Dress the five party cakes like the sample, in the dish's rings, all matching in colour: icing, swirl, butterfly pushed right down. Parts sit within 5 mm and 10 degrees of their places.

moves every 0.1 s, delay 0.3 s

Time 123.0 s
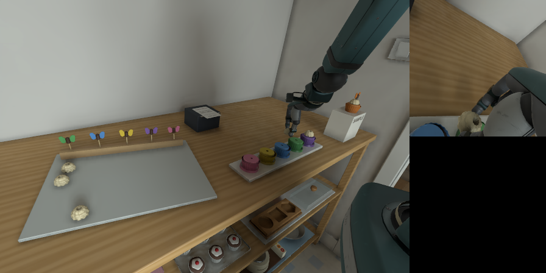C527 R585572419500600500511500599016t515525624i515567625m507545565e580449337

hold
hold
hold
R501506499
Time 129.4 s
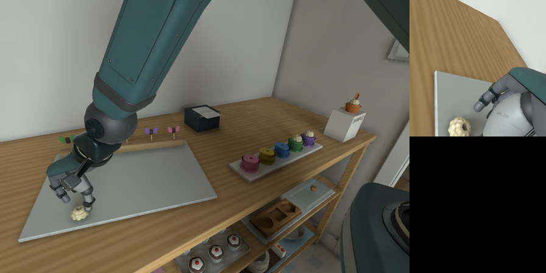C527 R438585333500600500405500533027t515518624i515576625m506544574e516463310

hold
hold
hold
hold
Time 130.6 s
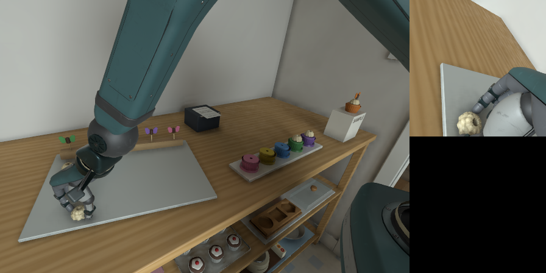C527 R438589333500600500405500533019t515523624i515570625m506544574e514465311

Rt500501500i500499500
Rt500504499i500495499m500500498
Rt500505498i500494498m500500497
R500495500t501507498i501492498m500500497
R501488501t500507499m500500497
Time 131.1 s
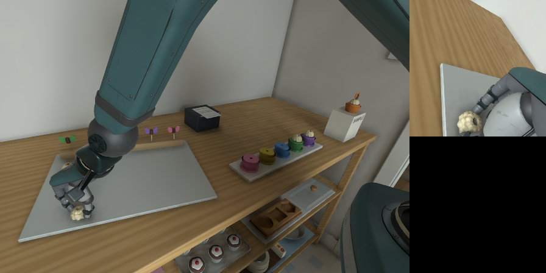C527 R438589333500600500405500533016t515525624i515568626m506544574e514465311

R504479503500501500500i501494499m500500497
R509472505m500500497
R520469511500503500500m500500497
R532470518500506500500
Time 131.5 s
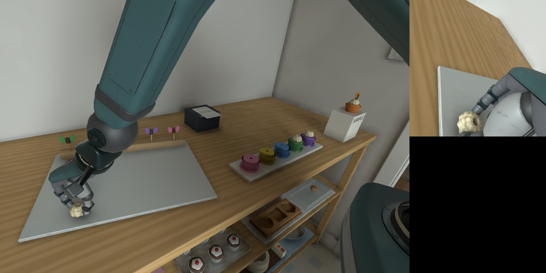C527 R438585334500600500406500533015t515525624i515567625m506544570e517462310

R541477524500508500500m500500497
R547486527500509499500
R550494529500510499500
R551498530500511499500
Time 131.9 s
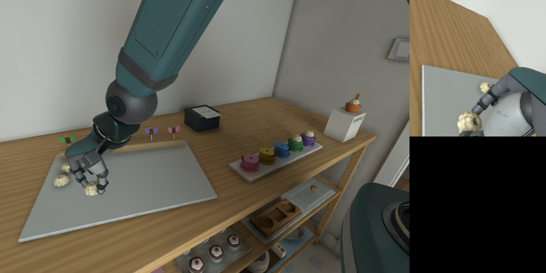C527 R450573340499600500408499540015t515526624i515568625m506544567e529452310

R552499530500512500500
R552500531500513499500
R552500531500513499500
R553501531500513499500
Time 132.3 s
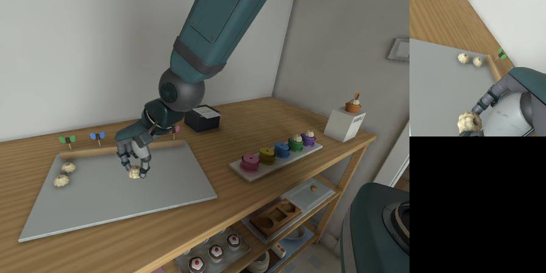C527 R471571351499600500416499554015t515526624i515568625m506544565e540446312

R553501532500514499500
R554501532500515499500
R554500532500515500500
R554500531501515500500
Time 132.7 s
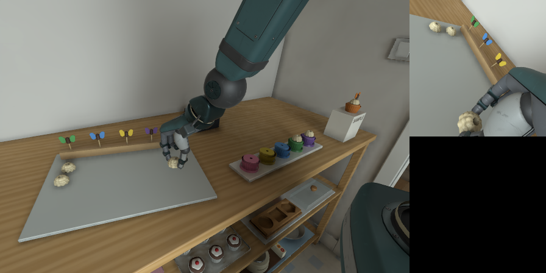C527 R491571363500600500427500569015t515526624i515568625m506544565e549443314

R554500531501515499500
R554501532500516499500
R554500532500516499500
R555500532500516499500
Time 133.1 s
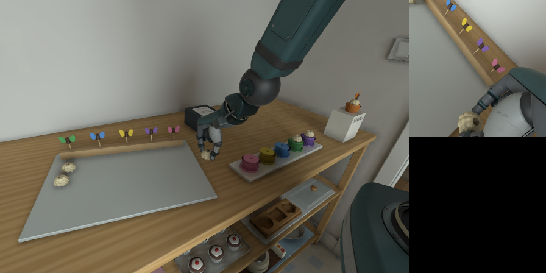C527 R512571374499600500444500583015t515526624i515568625m506544565e556442317

R556500531501516499500
R556500531501516499500
R555500531500516499500
R555500531500515499500
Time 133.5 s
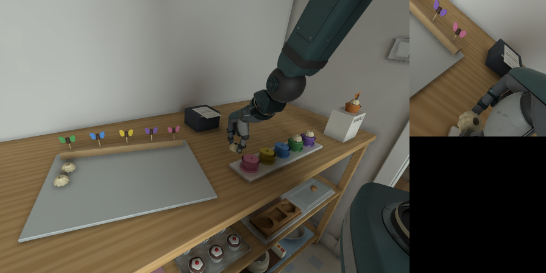C527 R533571386500600500464500593015t515526624i515568625m506544565e563442320

R555501530500515499500
R555502530501514499500
R552503528501513499500
R547505525500511499500
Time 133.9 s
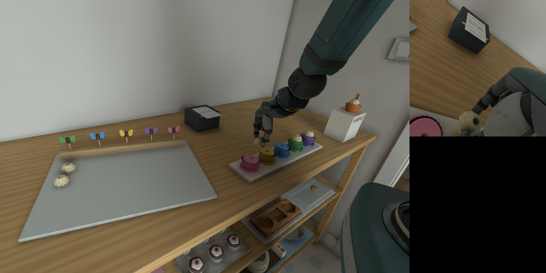C527 R554571398499600499485501599015t515526624i515568625m506544565e570443325

R536507519500508499500
R526508513501506499500
R515507507
R507503502
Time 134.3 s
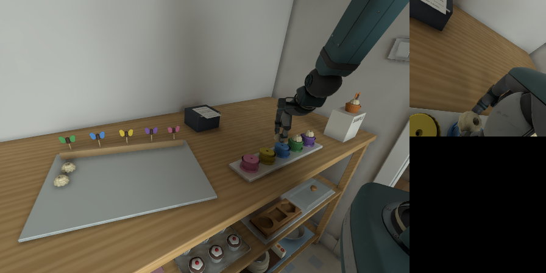C527 R572573408500600499501501600015t515526624i515568625m506544565e575446331

hold
hold
R501506500
R500512500
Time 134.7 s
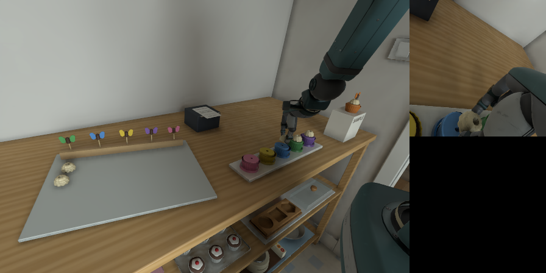C527 R576575409500600500503500600015t515526624i515568625m506544565e577447334

R500513500
R500510500
R500505500
hold
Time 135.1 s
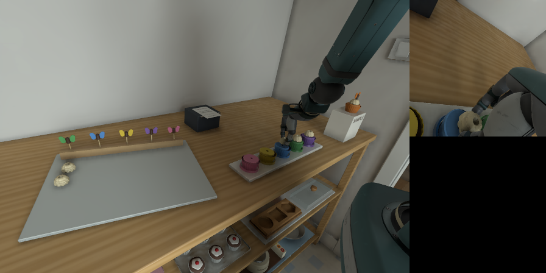C527 R576578409500600500503500600015t515526624i515568625m506544565e577449337

R499502500
hold
hold
R500501500500500500500t501505499i500495499
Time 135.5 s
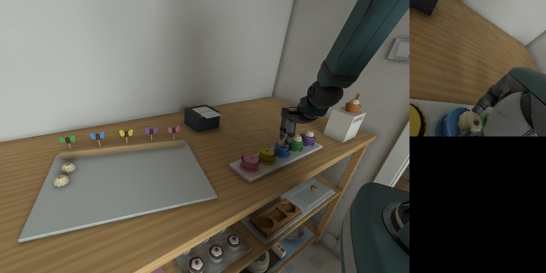C527 R576579409500600500503500600015t515526624i515568625m506544565e577450338

Rt500502500i500498500
Rt500499500i500501500
Rt500497500i500503500
Rt500494500i500505500
Rt500492500i500507500m500500504
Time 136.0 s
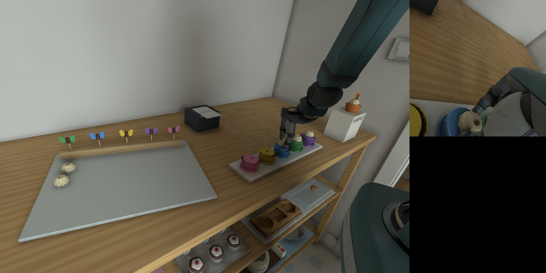C527 R576580409500600500503500600016t515525624i515569626m506544565e577450338

Rt500492500i500505500m500500506
Rm500500506
Rt500499500m500500505
hold
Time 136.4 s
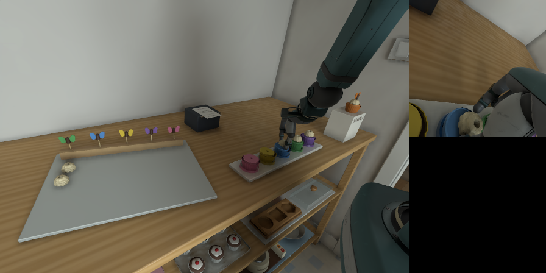C527 R576580409500600500503500600027t515518624i515575626m506544568e577450338

R500498500m500500502
R499491500t500501500
R495484498500499500500m500500501
R482483494500496500500
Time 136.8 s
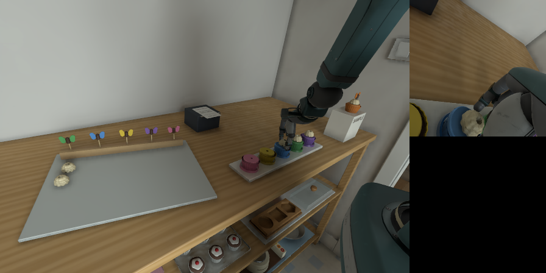C527 R576580409500600500503500600028t515517624i515576626m506543573e577450338

R467487489500492500500
R455492486500489500500
R448496484500487500500
R445498482499486500500
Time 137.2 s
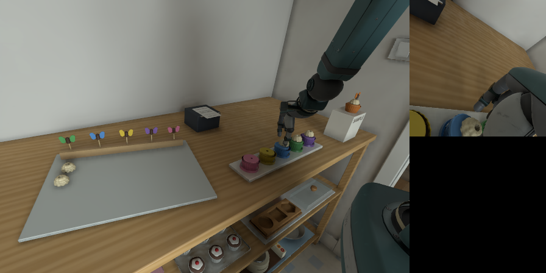C527 R569574407500600500498500600028t515517624i515576626m506543574e574446332

R444499483499486500500
R443500482500486501500
R443500482500486501500
R443500482500486501500
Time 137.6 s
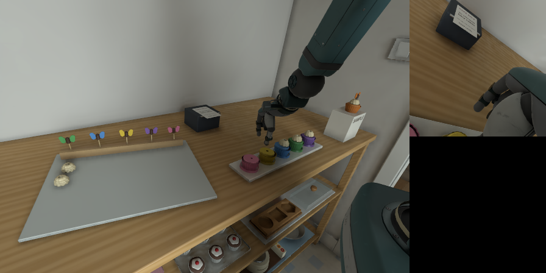C527 R548572401501600500478500598028t515517624i515576626m506543574e567445328

R443500481500486501500
R442501481500486501500
R442500481499486501500
R443500481499487500500
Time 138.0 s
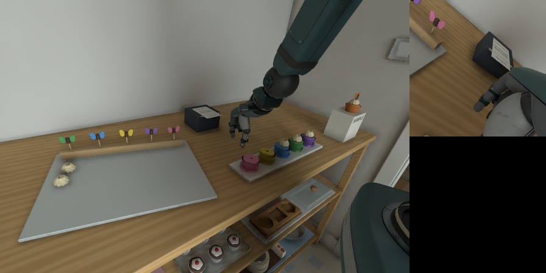C527 R526572394500600501459500591028t515517624i515576626m506543574e559445326

R443500481500487501500
R443500481500487501500
R443500481500488501500
R443500481500488501500
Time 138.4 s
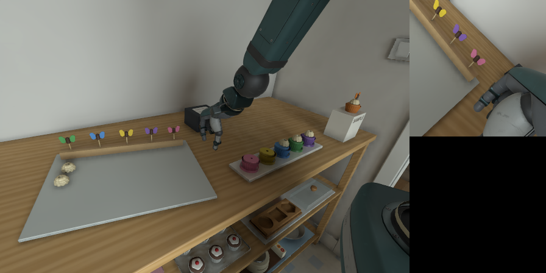C527 R503572387501600500442500582028t515517624i515576626m506543574e551447325

R443500480500489501500
R443500480500489500500
R444500481500490500500
R444500481500490501500
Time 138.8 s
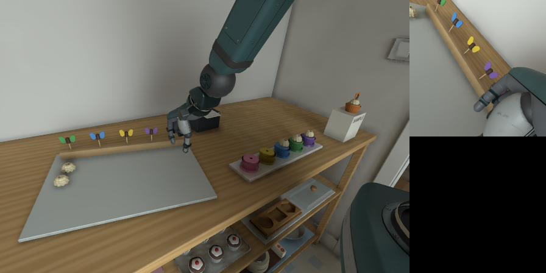C527 R481572380500600500429500571028t515517624i515576626m506543574e542450324

R445500481500491501500
R445501480500491500500
R445500481500492500500
R445500481500492501500
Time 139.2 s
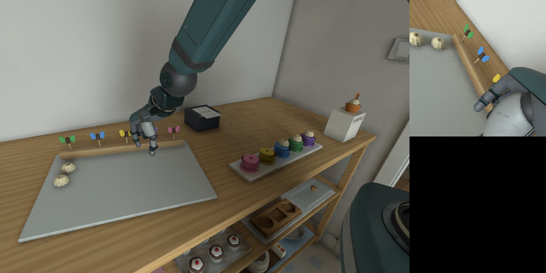C527 R458572373500600500420500560028t515517624i515576626m506543574e531455322

R446501481500493501500
R446503481500493501500
R448506482500493501500
R454510484500494501500
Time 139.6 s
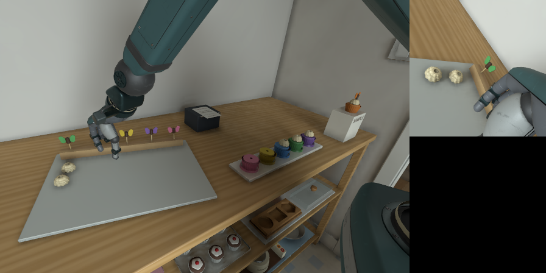C527 R436572365501600500413501550028t515517624i515576626m506543574e521463321

R462514487500495501500
R474516491
R486516495
R494510498500499501500
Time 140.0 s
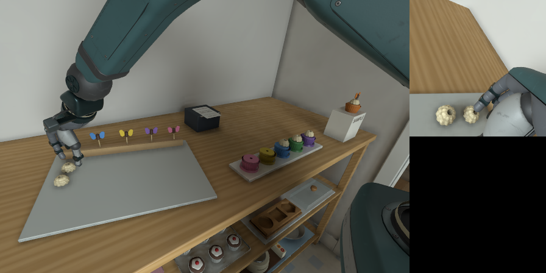C527 R417576359501600500409501542027t515517624i515576626m506543574e510474320

R498504499
hold
hold
R501506500
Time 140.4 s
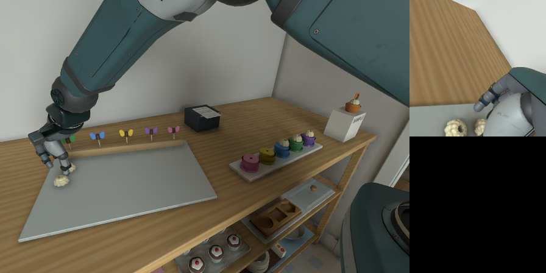C527 R413581358500600500409500541027t515517624i515576626m506543574e507479320

R501512500
R501516500
R500517501500500500500
R500514501
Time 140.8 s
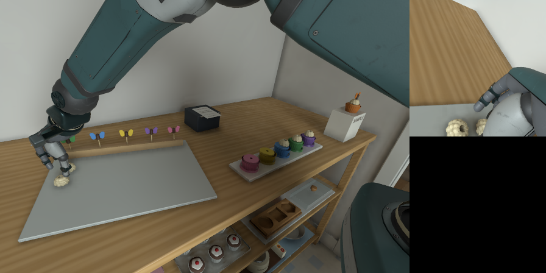C527 R413583358500600500409500541027t515517624i515576626m506543574e507480320

R500510500
R500504500
hold
hold
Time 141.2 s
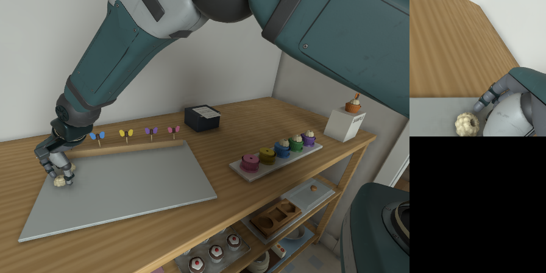C527 R413589358500600500409500541027t515517624i515576626m506543574e505483321

R500500500t500505500i500494500
hold
Ri500494500
Rt500504500i500494500
Rt500504500i500494500
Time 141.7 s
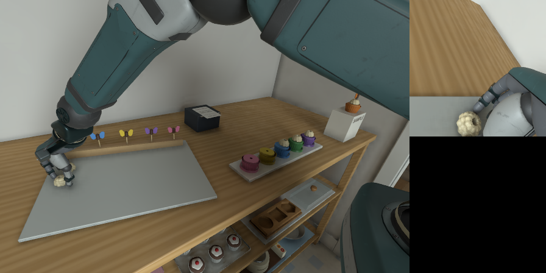C527 R413589358500600500409500541022t515521624i515572626m506543574e505483321

Rt500504500i500493500
Rt501500500i500497499
Rt501504499i501494498m500500499
Rt501507499i501493498m500500497
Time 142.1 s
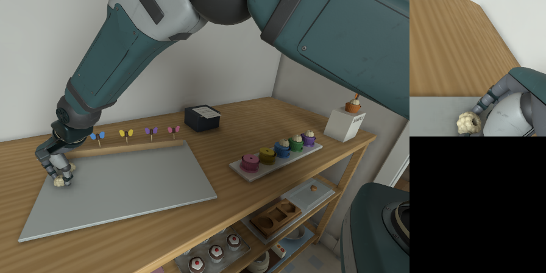C527 R413589358500600500409500541017t515524625i515567626m506543574e505483321

hold
R500497500t500508499m500500497
R500491500m500500497
R503482501m500500497
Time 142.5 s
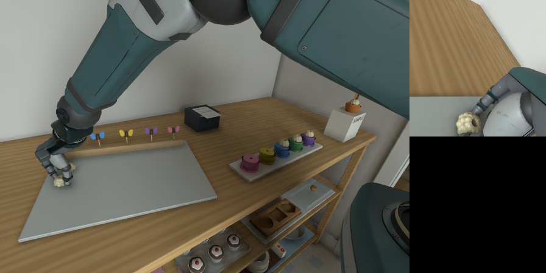C527 R413589358500600500409500541016t515524625i515566625m506544572e505483321

R507474502500501500500
R516471504500502500500i501493498m500500497
R528470508500503500500
R540474511500505500500
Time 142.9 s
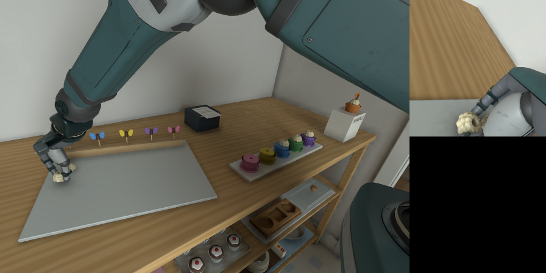C527 R414583358500600500409500541016t515524625i515566625m507544568e507479320

R548481514500506499500m500501498
R552490515500506499500
R554496516500507499500
R555499516499508499500
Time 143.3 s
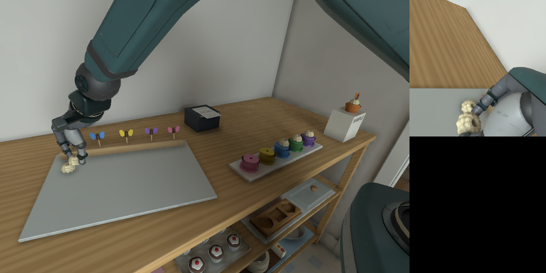C527 R429572362499600500412499547016t515524625i515566625m507544566e518465320

R555500517499508499500
R555500517500508499500
R555500517500509499500
R555500517500510500500
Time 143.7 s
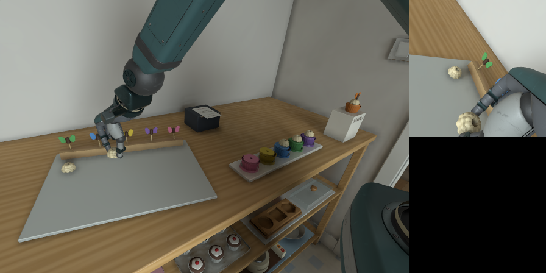C527 R451571368500600500417500556016t515524625i515566625m507545565e529456321

R555501517500510500500
R556501517500510499500
R556500517500511499500
R556500517500511499500
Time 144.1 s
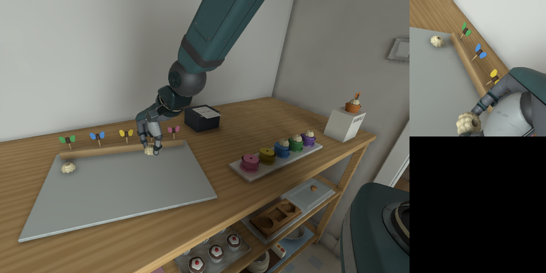C527 R474571374499600500426499567016t515524625i515566625m507545565e539450321

R556500517500512499500
R556500518500512499500
R557500518500513499500
R557500518500513499500
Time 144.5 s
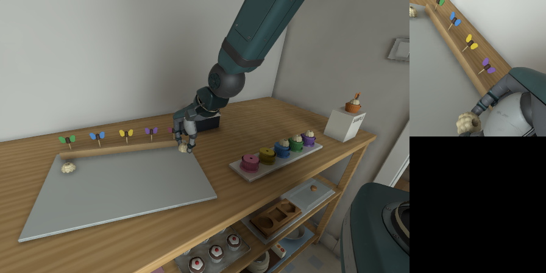C527 R496571380499600500437500578016t515524625i515566625m507545565e549446322

R557500517500514499500
R557501517500514499500
R557501518500515499500
R558501518500515499500
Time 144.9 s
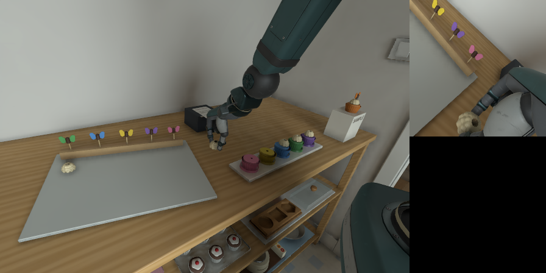C527 R519571386500600500453500588016t515524625i515566625m507545565e558443322

R558501517500515499500
R555502516501514499500
R550503515501513499500
R541506512500510499500
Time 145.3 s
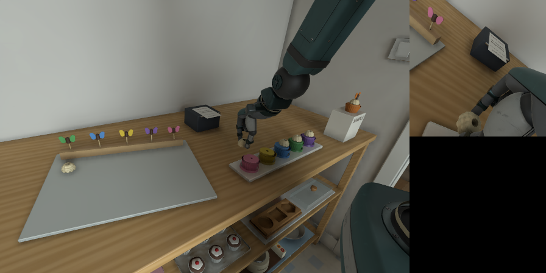C527 R541571393500600499473500596016t515524625i515566625m507545565e565443323

R529508509500507499500
R518507506500504499500
R509504503
hold
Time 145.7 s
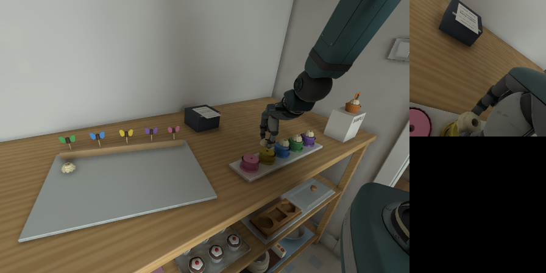C527 R557574397500600500487500599016t515524625i515566625m507545565e570444327

hold
hold
R500506500
R500511501
R499512501t501507498i501494499
